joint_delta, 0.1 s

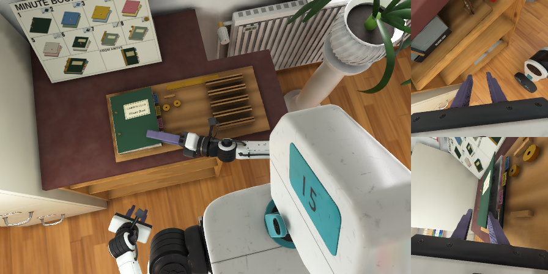R joints 34 5 -81 85 -24 -16 145, 421 267 865, 45 87 -20, 0 -22 -97, 39. L joints -55 15 27 123 -136 54 -53, 199 389 691, 40 -8 -91, -53 -83 -16, 37. Torso joints 381. Base. Camera 97 161 1913, 26 -6 -96, -22 -98 0

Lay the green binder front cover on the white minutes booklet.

R493501499509497493496499 L499500500500500499500500 B500500500
